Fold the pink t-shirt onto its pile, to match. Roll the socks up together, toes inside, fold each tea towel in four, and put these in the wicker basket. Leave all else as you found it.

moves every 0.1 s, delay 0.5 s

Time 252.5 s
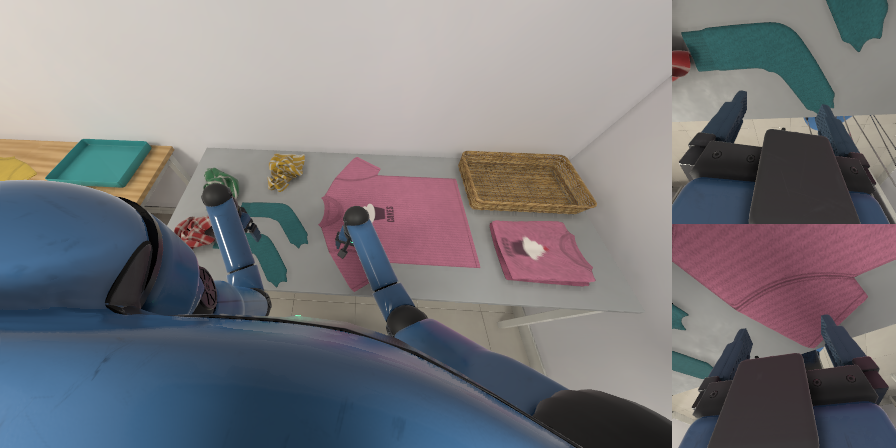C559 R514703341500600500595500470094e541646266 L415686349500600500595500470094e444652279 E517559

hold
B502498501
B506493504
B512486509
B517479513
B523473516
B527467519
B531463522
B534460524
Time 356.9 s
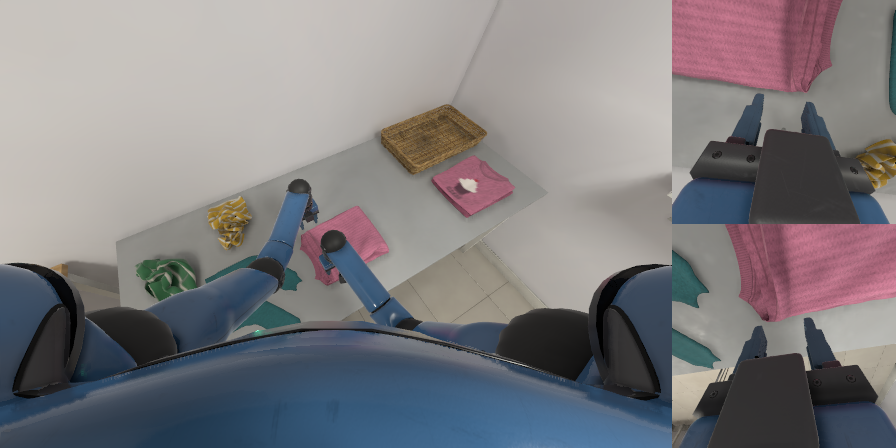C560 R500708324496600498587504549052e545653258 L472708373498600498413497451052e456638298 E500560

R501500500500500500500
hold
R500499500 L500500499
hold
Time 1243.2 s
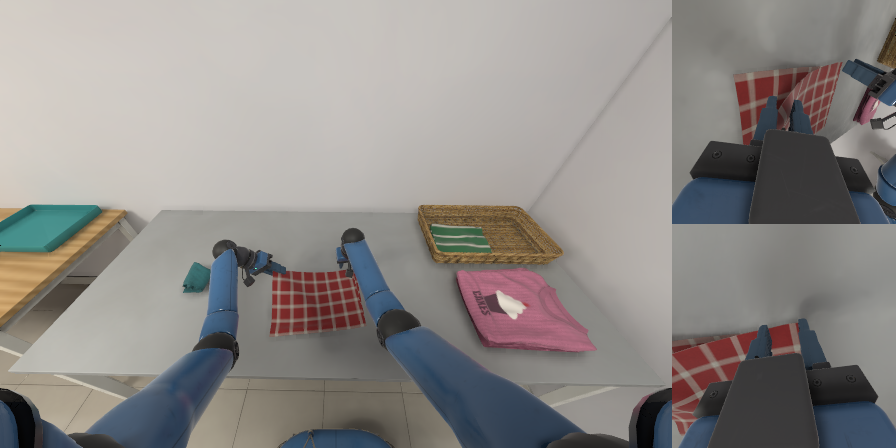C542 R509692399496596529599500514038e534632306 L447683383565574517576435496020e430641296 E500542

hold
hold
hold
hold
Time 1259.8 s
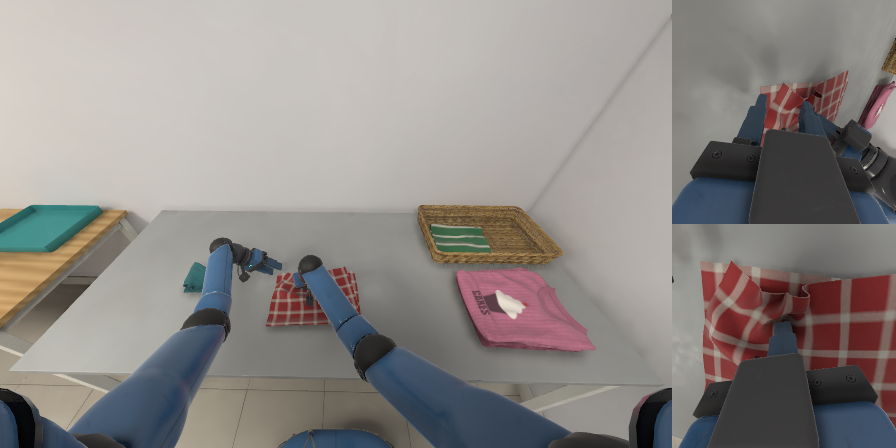C542 R467699379480594529594509534000e521637294 L438689392564575517576436496044e424631307 E500542

L497501503
L497501503
L496501503
L496501502
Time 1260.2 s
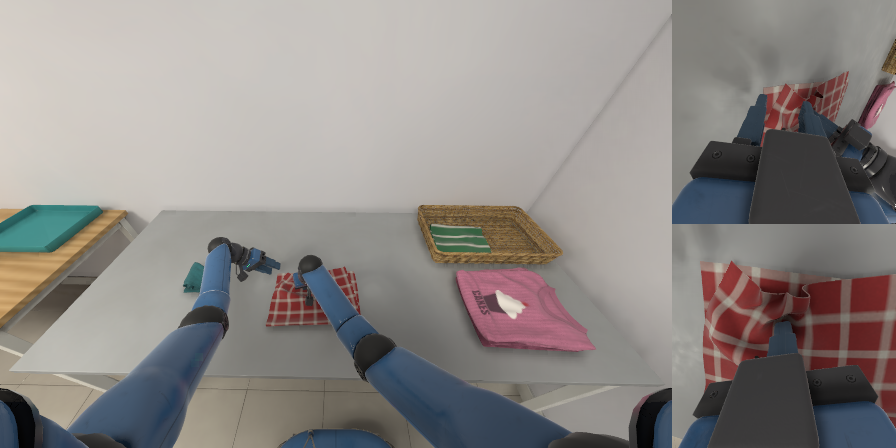C542 R467699379480594529594509534000e521637294 L437688392564575517576436496044e423630308 E500542

L496500503
hold
hold
hold
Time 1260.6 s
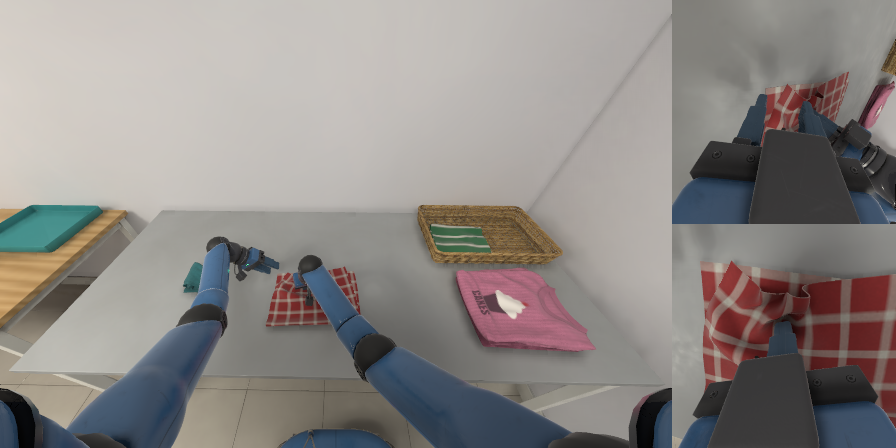C542 R467699379480594529594509534000e521637294 L435688393564575517576436496044e423628309 E500542

hold
hold
L500503502
L499504503
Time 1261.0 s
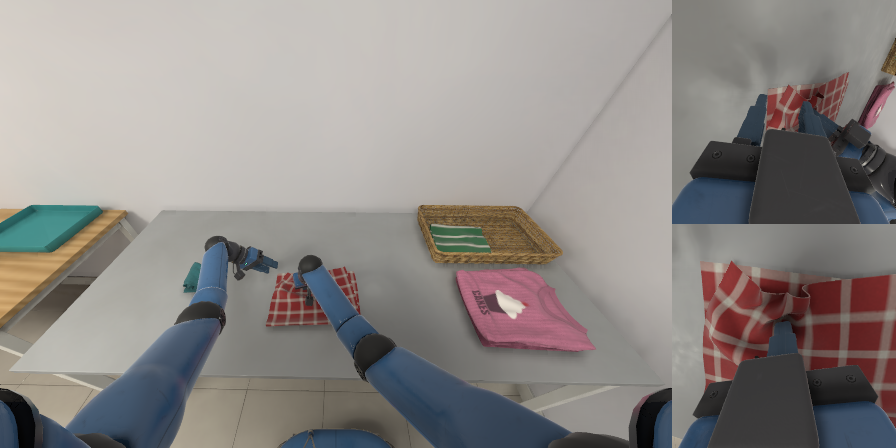C542 R467699379480594529594509534000e521637294 L434688393564575517576436496044e422628310 E500542

L499503504
hold
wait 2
L503502502499499500460
L505502502499498501460
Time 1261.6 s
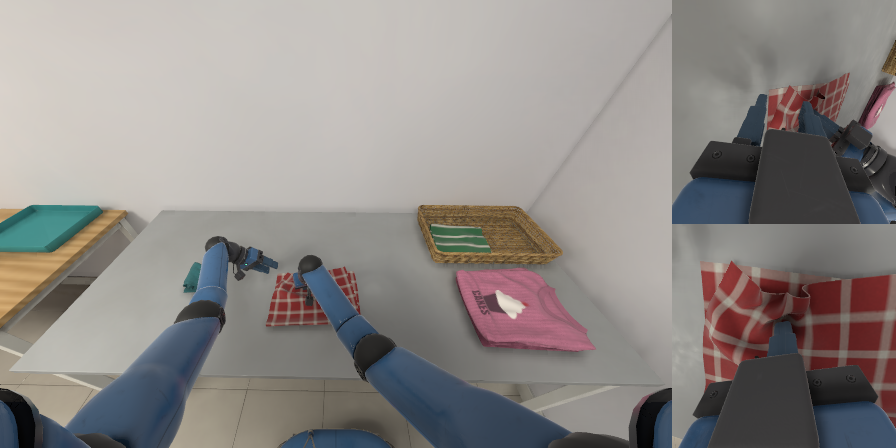C542 R467699379480594529594509534000e521637294 L434689394564575517576436496044e422627310 E500542

L509503503499497503460
L512505503499497504464
L515507503498495504500
L516509502498494505500
L516510502499494506500
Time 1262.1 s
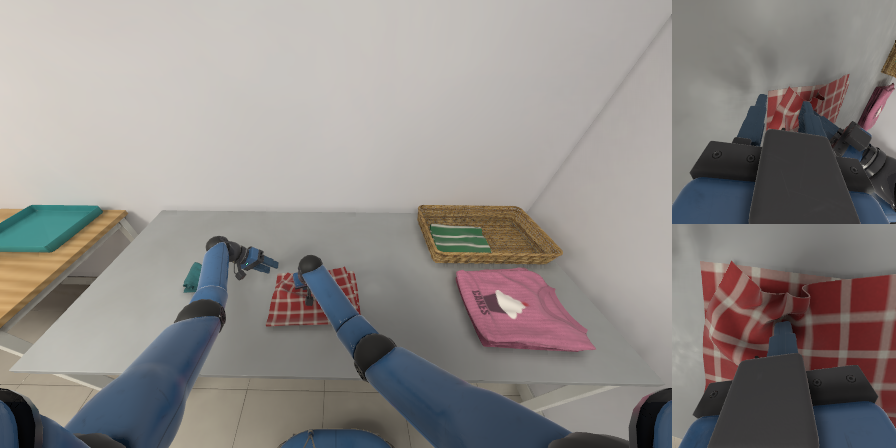C542 R467699379480594529594509534000e521637294 L435689394563575518577436498036e423628310 E500542

L515511502499495507500
L512512501499496507500
L509512501500496506500
L506510500500497505500
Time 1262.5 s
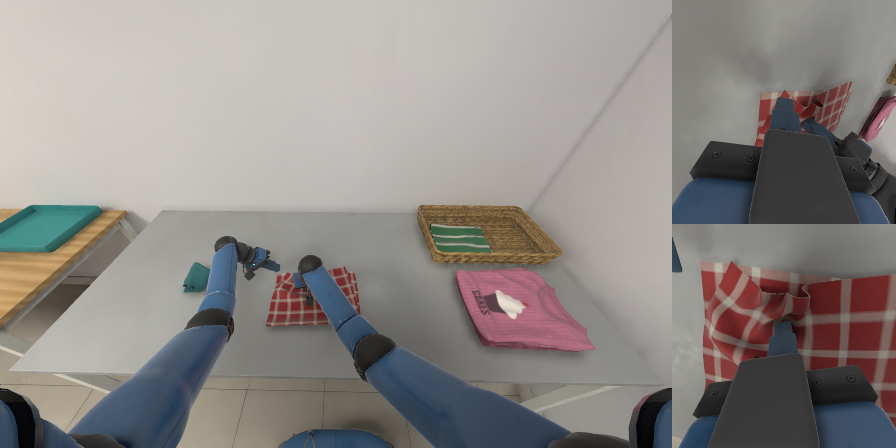C542 R467699379480594529594509534000e521637294 L441691394557580520581441504000e428633306 E500542

L504507501500499503500
L502504501
hold
hold
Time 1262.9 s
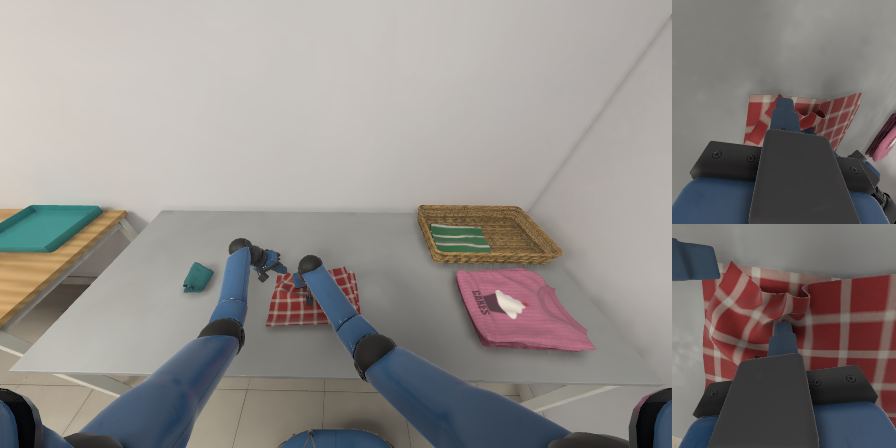C542 R467699379480594529594509534000e521637294 L447695394547585524586450511000e434637303 E500542

hold
L500502502
L500503503
L501504503
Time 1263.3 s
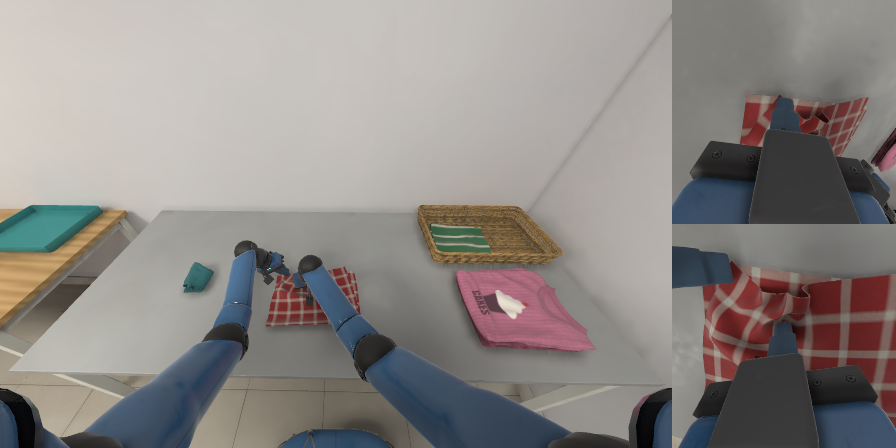C542 R467699379480594529594509534000e521637294 L448697394544586524587452511000e435638302 E500542

L501504502
L501504502
L501504502
L501504502
L501504502
L502504502
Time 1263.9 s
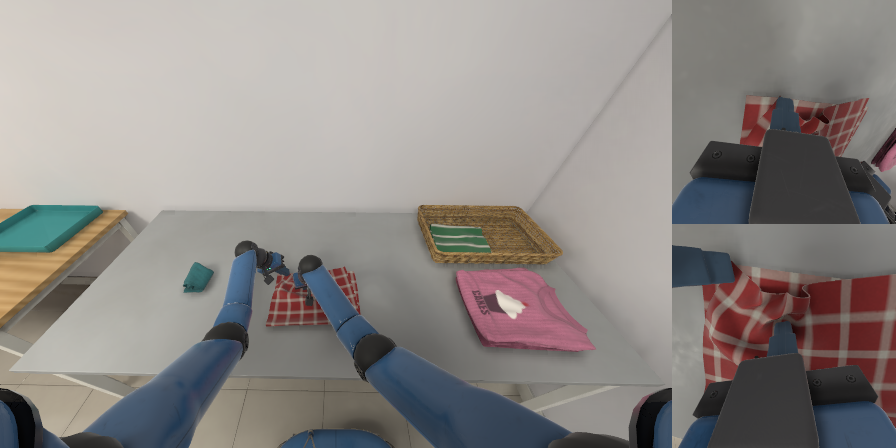C542 R467699379480594529594509534000e521637294 L448698394544586524587452511000e435638302 E500542

L502505502
L501506502
hold
R502514499
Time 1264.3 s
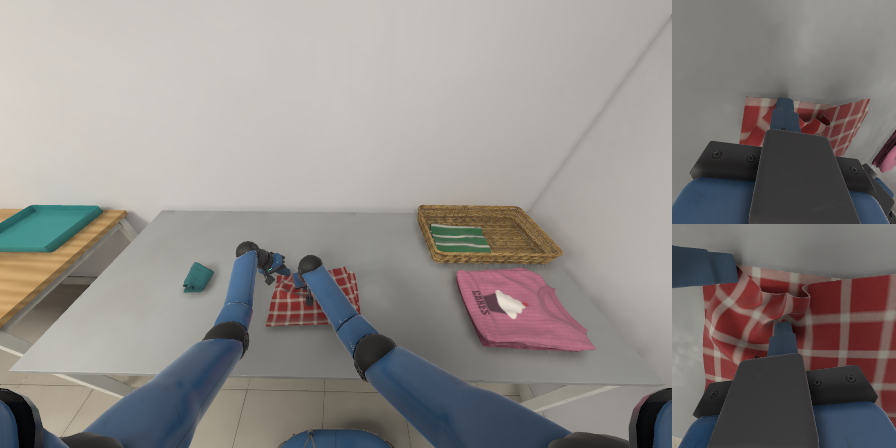C542 R467699379480594529594509534000e521637294 L449698394544586524587452511000e435638302 E500542

hold
hold
L499506502
L498506503
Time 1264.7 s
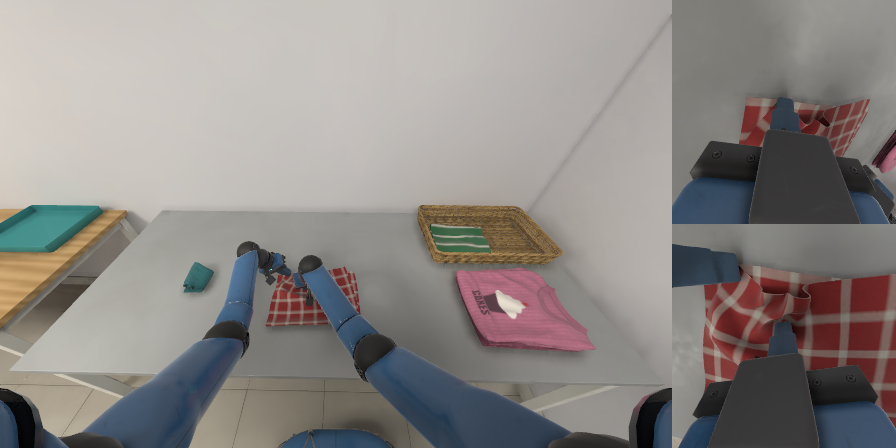C542 R467699379480593530594509534000e521637295 L449699395544586524587452511000e435637303 E500542

L496506505499499501500
L495506506
L494506506
L493506506
L493507507
L493507507
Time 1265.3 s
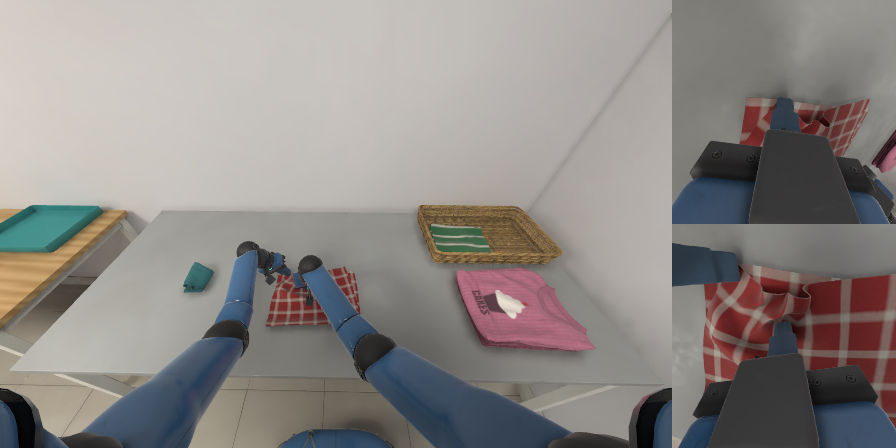C542 R467699379480593530594509534000e521637295 L449699396544586524587452512000e435636304 E500542

L492507507
L491507508
L491508508
L491508507
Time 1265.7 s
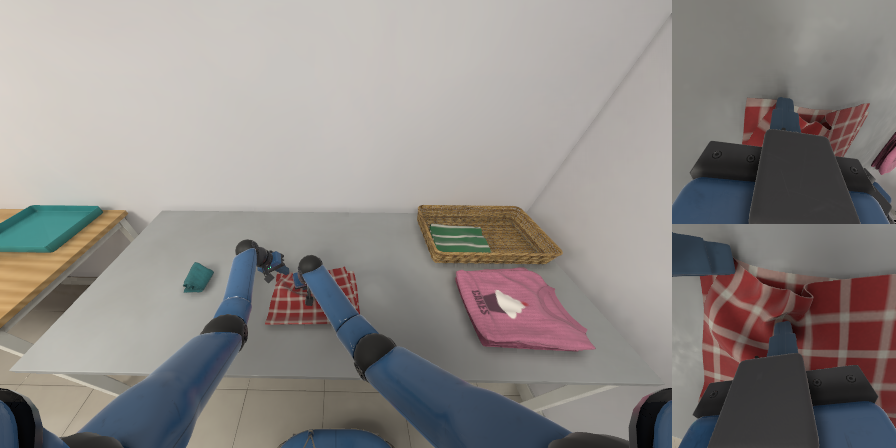C542 R467699379480593530594509534000e520637295 L447699397544587524587452512000e434634307 E500542

R502515499 L491508507500500501500
L492508507
L492508506
L493508506
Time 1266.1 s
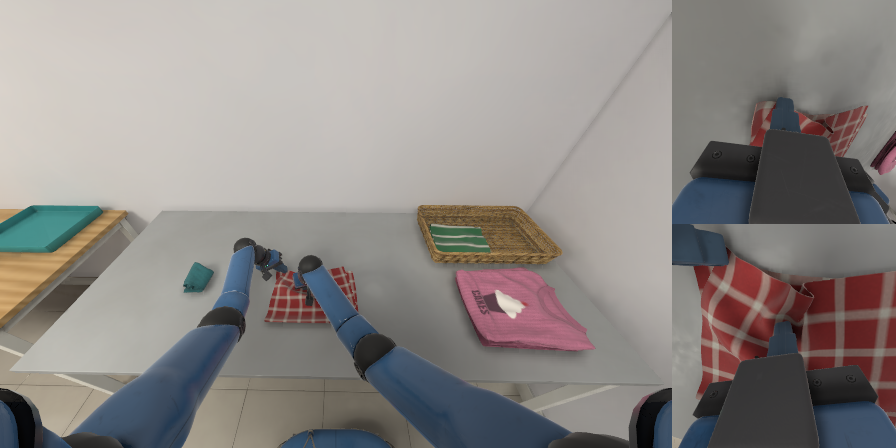C542 R467699379480593530594509534000e520637295 L444699400544586524587452512000e432630311 E500542

L493508506
L493508505
L494508504
hold
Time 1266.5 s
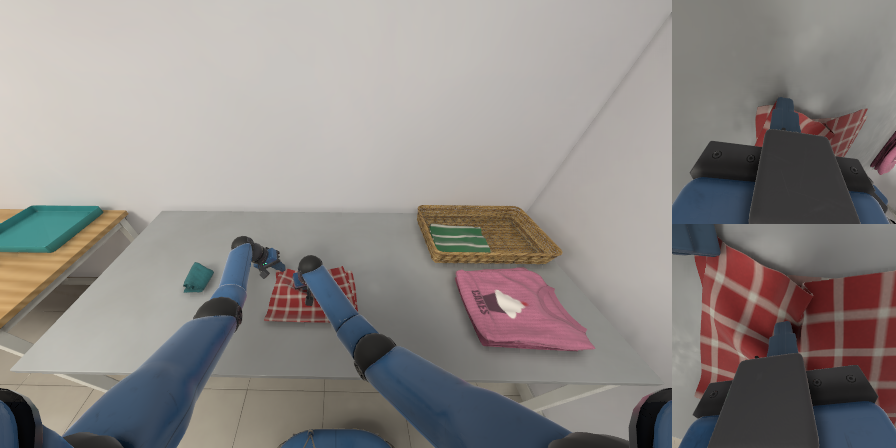C542 R467699379480593530594509534000e520637295 L442699402545586524587452512000e430626314 E500542

hold
hold
hold
R502512499 L497506502
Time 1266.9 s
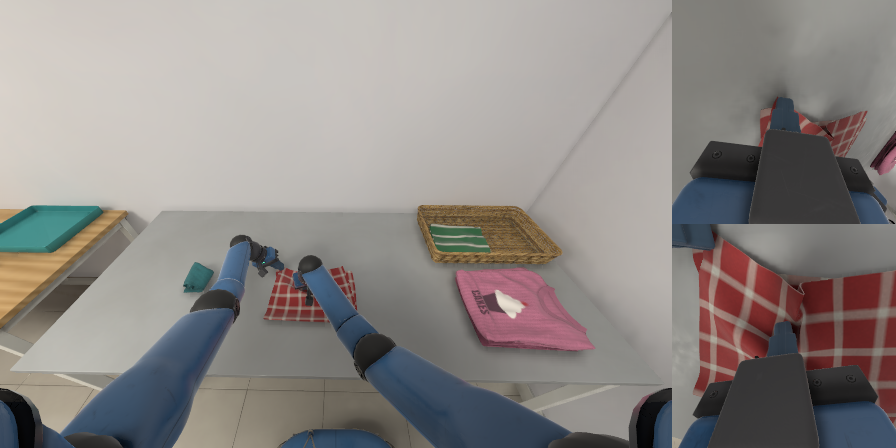C542 R467699379480593530594509534000e520637295 L440699403545586524587452512000e429623316 E500542

R503508499 L497504502
R504500498 L497500501
R505493499 L497495500
R506490501499501499500 L497492499502503505500
R507491501500502498500 L498492498503506509500
R505495500 L500495499502504506500
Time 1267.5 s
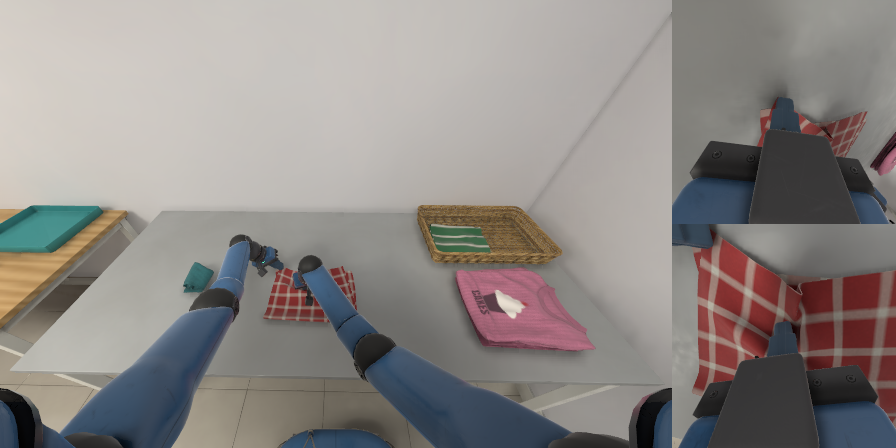C542 R467699379480593529594509534000e521637294 L440698403544586524587452512000e429624315 E500542

hold
hold
R500501501
hold
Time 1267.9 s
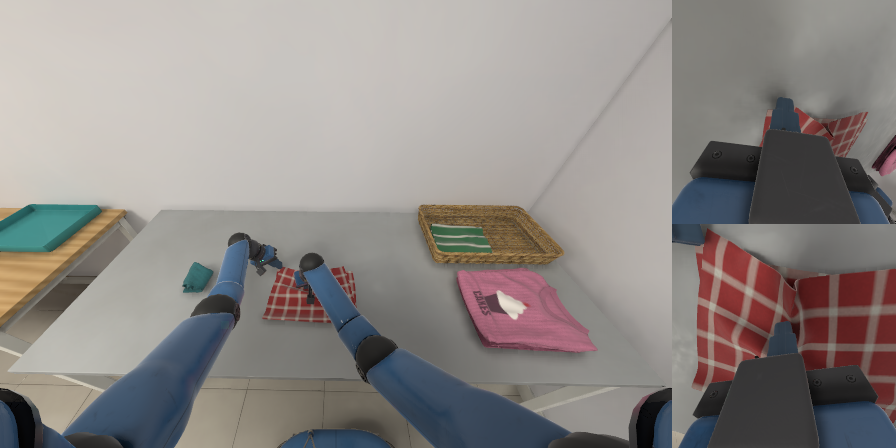C542 R469696378482594528594508533000e522638293 L439696402541588524590456508000e431628311 E500542

hold
L501499498
L501498497
hold
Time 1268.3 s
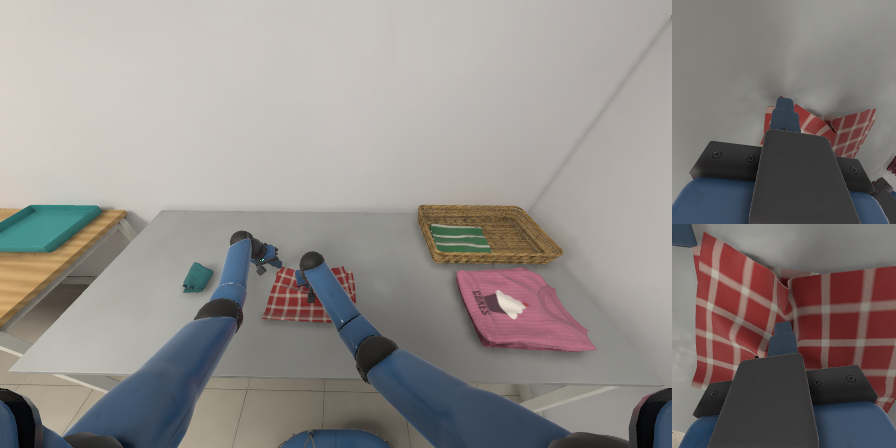C542 R470695378483594529594507532000e522638293 L439696402538589524591459506000e431628311 E500542

hold
hold
R505491504500502500536 L501494500502504505536
R510483508501504499500 L502489500503507509500
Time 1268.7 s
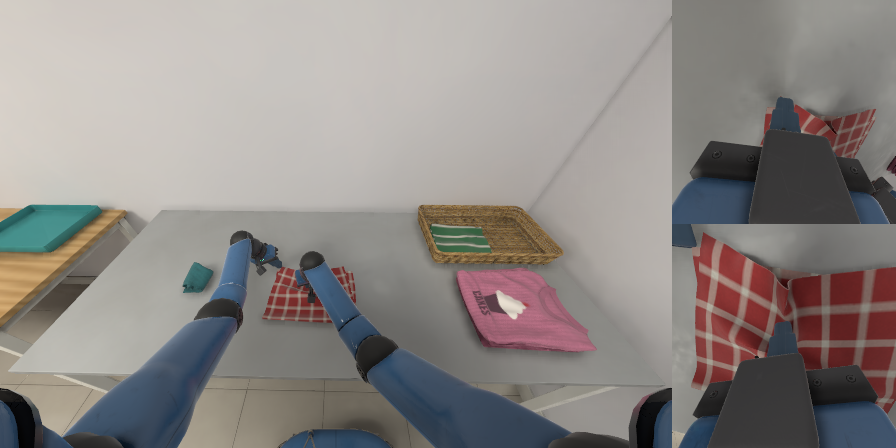C542 R470695378483594529594507532000e522638293 L439695402538589524591459506000e432629310 E500542

R515485511501504498500 L503490499503508510500
R518494512500503498500 L502493500504508511500
R520497514499503498500 L503496500504508511500
R522498516500503498500 L503497500503507510500
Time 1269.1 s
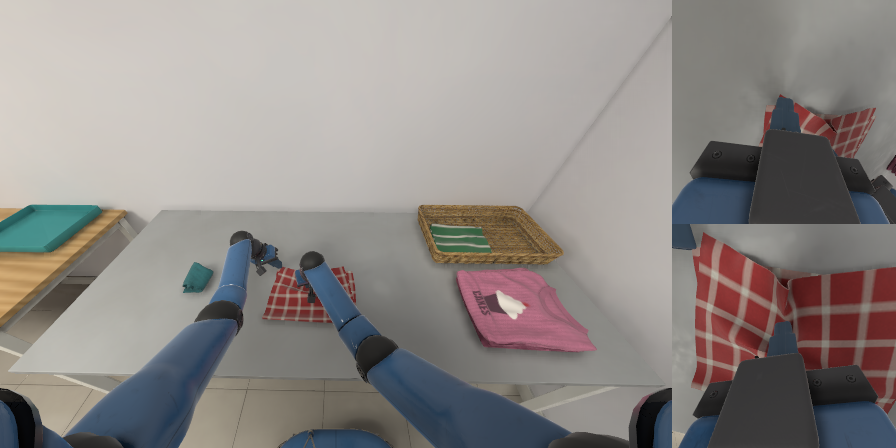C542 R471694379483594529595507531000e522638293 L440694401536590524592462503000e433630309 E500542

R522498516500502498500 L503497501502506509500
R522499516500502498500 L503497501502506508500
R522498517500503498500 L503498500503506508500
R522499517 L504498500503505507500
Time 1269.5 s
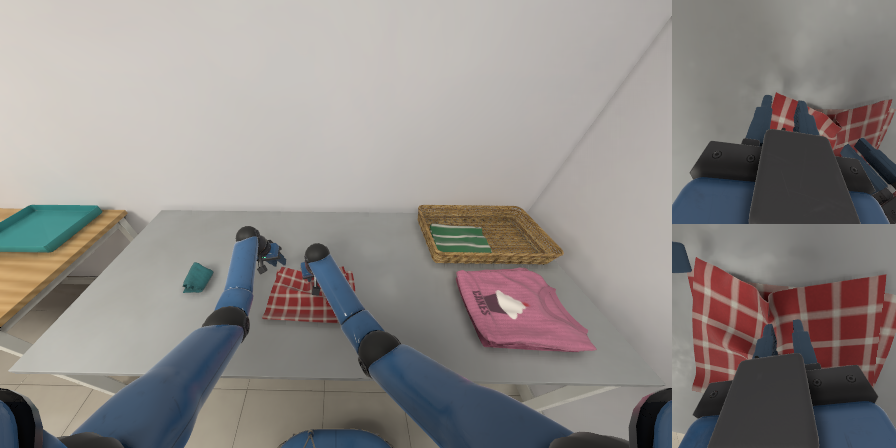C542 R480690385488595530597504525036e524636296 L441691401523594526597479489036e436633307 E500542

R522499516500502499500 L504499501502505507500
R521499516500502498500 L504499502502505507500
R519500515500502498500 L504499501502504506500
R516500513 L503499500502503504500
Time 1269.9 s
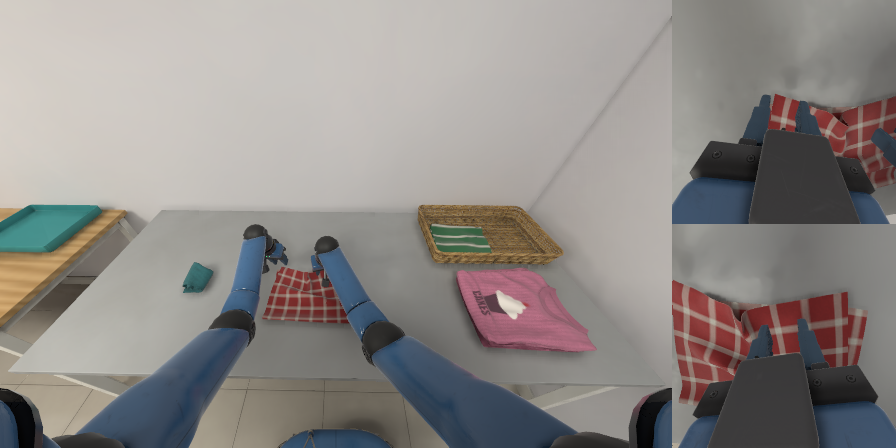C542 R488689392491595530597502522036e526633301 L442690402515595527598491480036e439634306 E500542

R511499508 L502500500501502503500
R507499505500501500500 L501500500500501502500
hold
R501500501
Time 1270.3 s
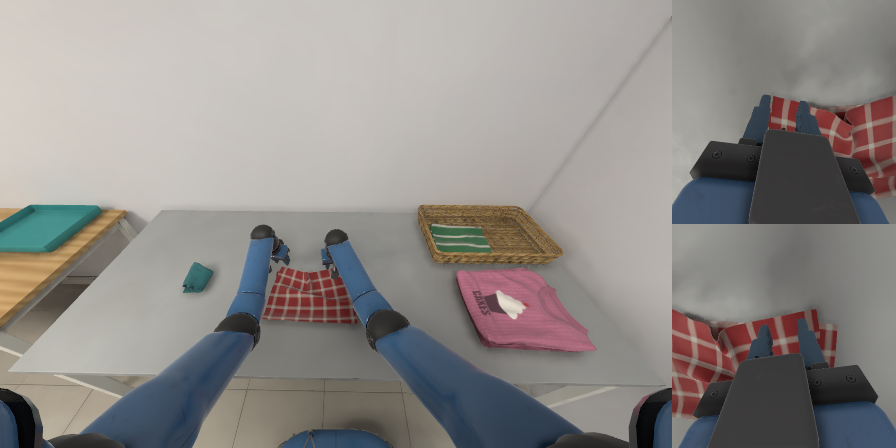C542 R497689399494595530598500520036e529629306 L443689402507595530596501473036e442635305 E500542

hold
hold
R500501499 L501502500
R500503499 L502504500499499500500
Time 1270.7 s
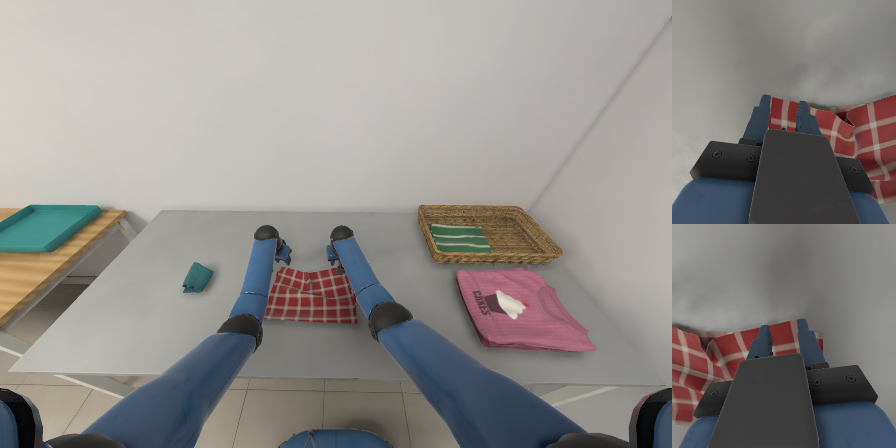C542 R501689401495595530598500519036e530627308 L444689402505595530596504471036e443635305 E500542

R499506500501501500500 L503506500497498500500
R499508500 L503508500496497500500
R498510500501502500500 L504510501496496500500
R498511500501502500500 L505512501496496499500
R498510500501502500500 L505511501496496499500
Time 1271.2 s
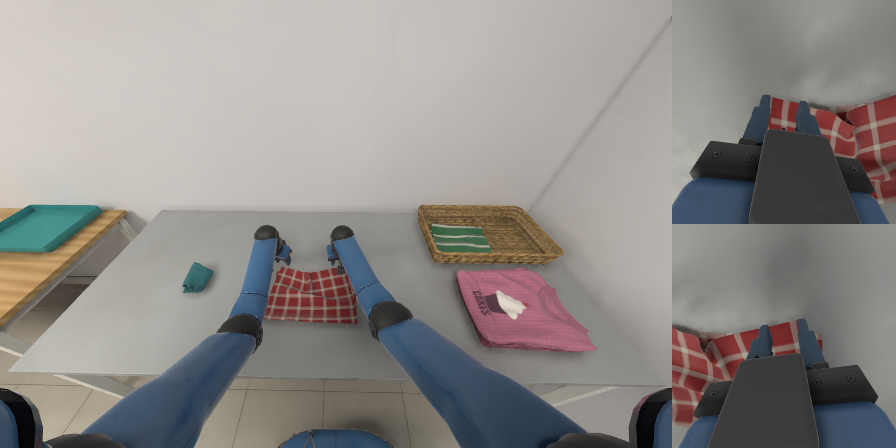C542 R501690401495595530598500519036e530627308 L445690402505595530596504472036e443635305 E500542

R498508500 L505509501496497500500
R499506500500501500500 L503506501497498500500
R500504500 L502504499498499500500
L501502499499499500500
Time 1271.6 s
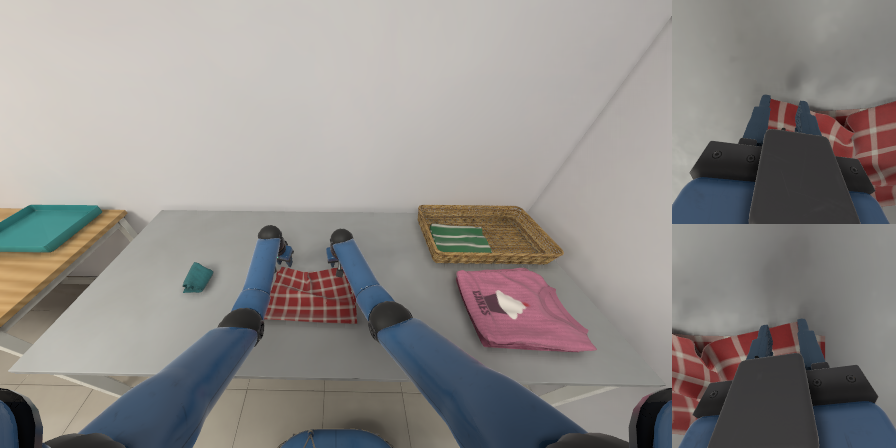C542 R500694402496595531599499516036e529627308 L446694403504597525597503476036e444631309 E500542

hold
hold
hold
R500500500 L500500500
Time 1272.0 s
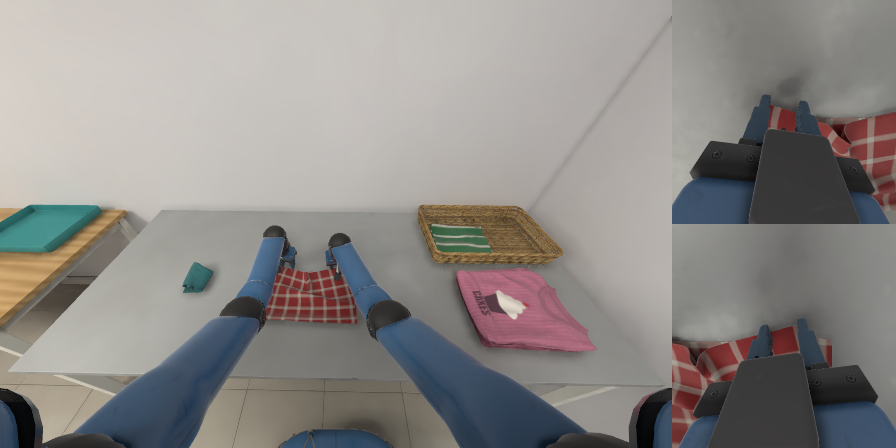C542 R500698401496595532599499514036e529626309 L448698403503598519598501480036e445627313 E500542

R500501500 L500502501
R500501500 L500503501
R500501500 L500503500
R500501501 L500502500
L500503500
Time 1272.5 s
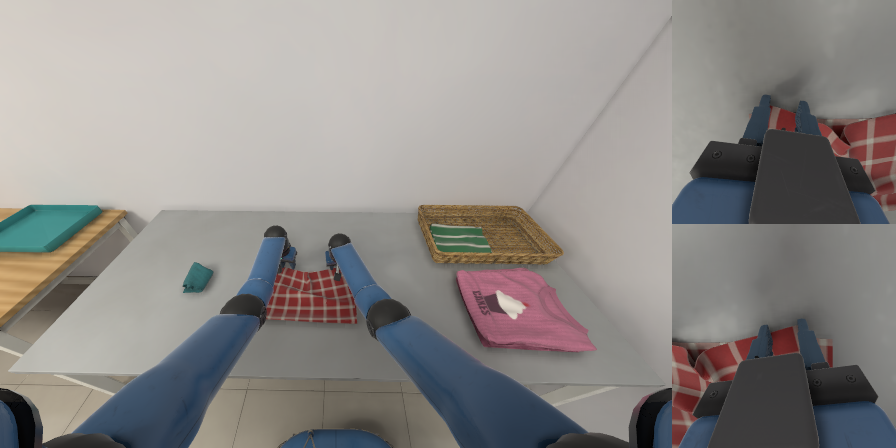C542 R500698402496595532599499514036e529626309 L448698403503598519598501481036e445627313 E500542

R500501500
L500504500
hold
R500501501
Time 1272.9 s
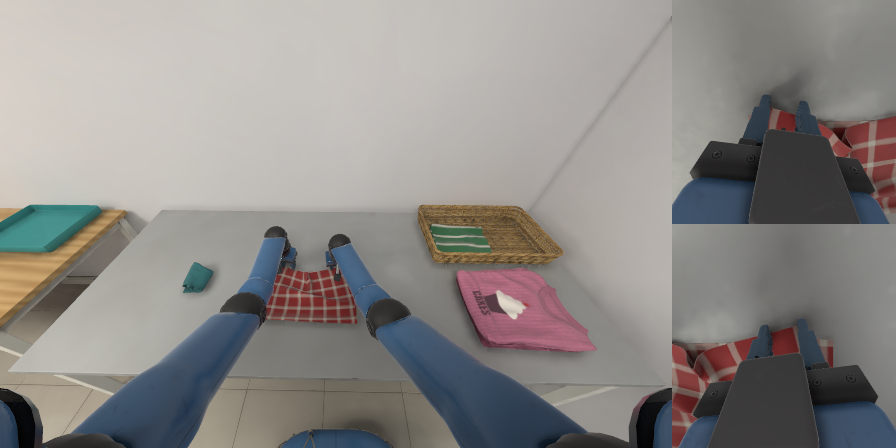C542 R500698402496595532599499514036e528625310 L448699403503598519598501481036e445626314 E500542

hold
hold
hold
R499501501
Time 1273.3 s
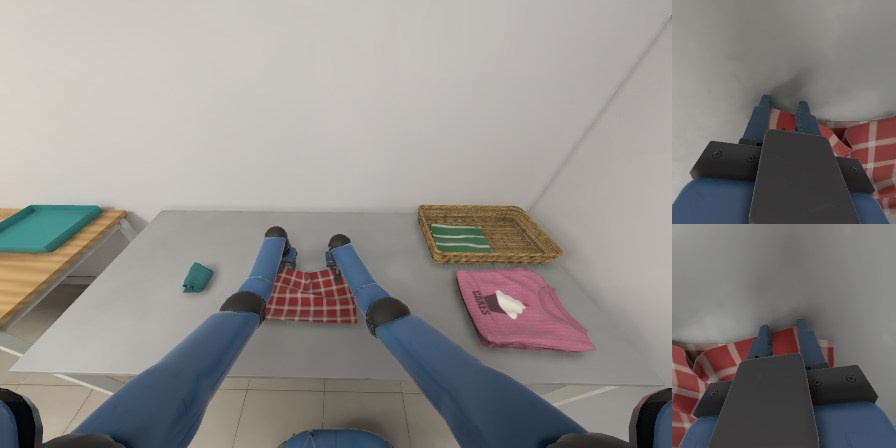C542 R500698402496595532599499514036e528625310 L448700404503598519598501481036e445625315 E500542

hold
R500501501
R500502501
hold
hold
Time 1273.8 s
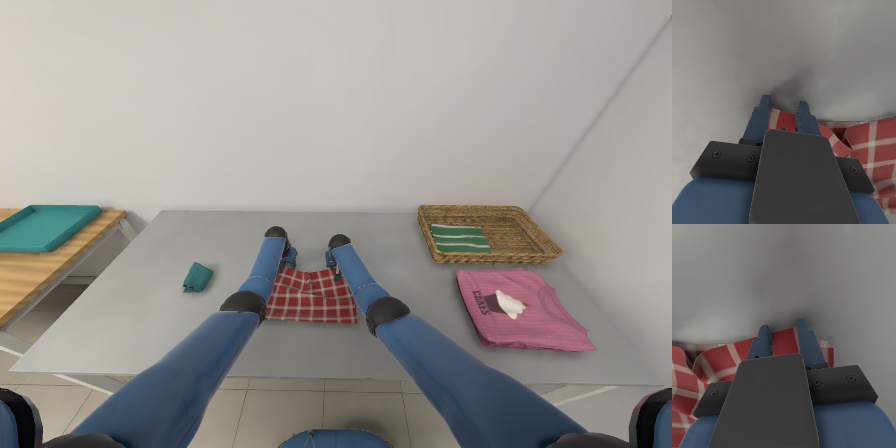C542 R500699402496595532599499514036e528625310 L448699404503598519598501481036e445625315 E500542

hold
hold
hold
R500503501
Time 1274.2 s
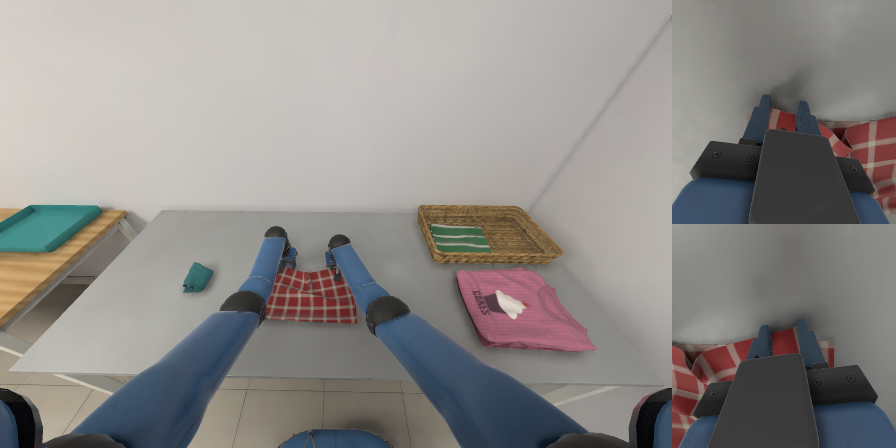C542 R500699403496595532599499514036e528624311 L448699404503598519598501481036e445625315 E500542

hold
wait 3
R500503500500500500497 L500504500500500500497
hold
hold
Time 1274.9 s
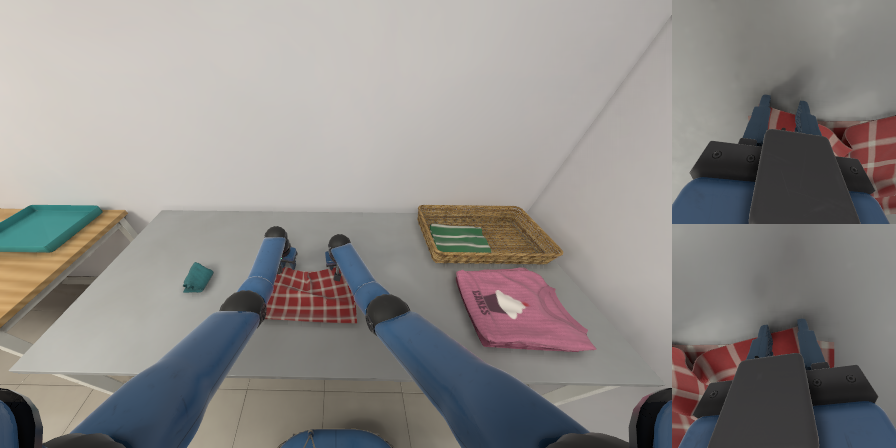C542 R500699403496595532599499514036e528624311 L448699404503598519598501481036e445625315 E500542

R500503500500500500497 L500504500500500500497
R501503500500500500497
R501503500500500499497 L500505499499500500497
R501504500500501499497
R500504500500500500497 L500504499500500500497
R501504500499500500497
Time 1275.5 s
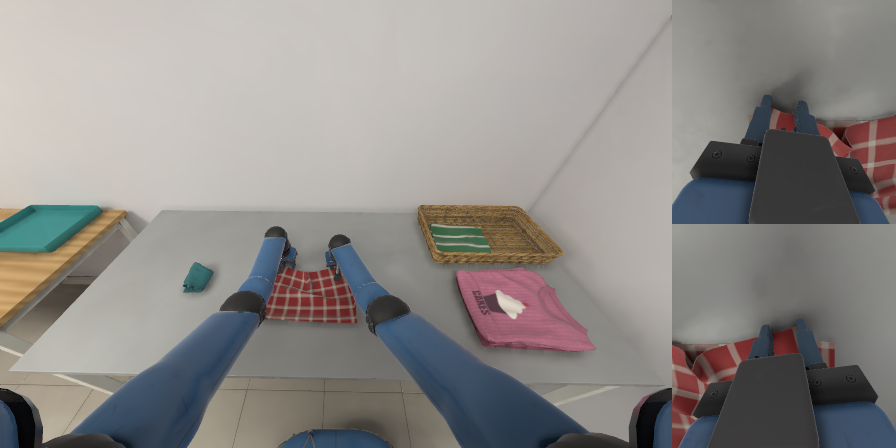C542 R499699403495595532599500514031e528625311 L448699404503598520598501481030e445625315 E500542

R501504500499500499497 L500505499500500500497
hold
R501504500500500499497 L500505500499500500497
hold
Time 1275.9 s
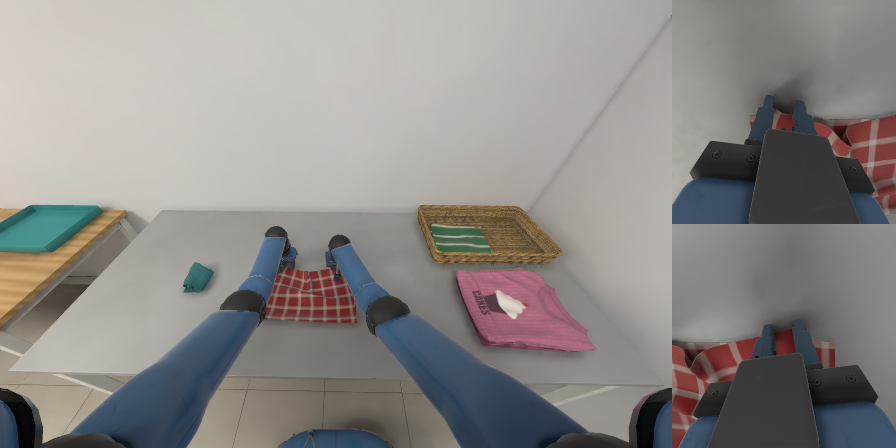C542 R499699403496594533599500514026e528625311 L448700404503598519598501481025e445625315 E500542

R501504500500500500497 L499505499499500500497
hold
R502505500499500499497 L500504499500500500497
hold
